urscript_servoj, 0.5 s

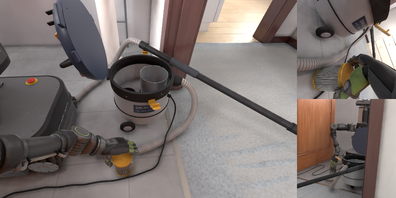R joints 95 52 32 106 -1 34 -93, 468 -191 119, 18 -29 -94, 87 50 1, 83, tips 16 0 111, 25 103 108, 7 106 112, -11 106 107, -30 101 88. Torso joints 180. Camera 522 -432 704, 11 68 -73, 99 -12 4
servoj([1.6608, 0.9152, 0.5544, 1.8418, -0.0249, 0.5852, -1.6194])
rq_move(0)
set_thumb([0.016, 0.000, 0.111])
set_index([0.025, 0.103, 0.108])
set_middle([0.007, 0.106, 0.112])
set_ring([-0.011, 0.106, 0.107])
set_little([-0.030, 0.101, 0.088])
set_torso([0.180])

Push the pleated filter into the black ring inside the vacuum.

servoj([1.6617, 0.9161, 0.5540, 1.8426, -0.0247, 0.5852, -1.6201])
rq_move(34)
set_thumb([0.016, 0.004, 0.114])
set_index([0.025, 0.096, 0.111])
set_middle([0.007, 0.095, 0.114])
set_ring([-0.011, 0.095, 0.111])
set_little([-0.029, 0.093, 0.093])
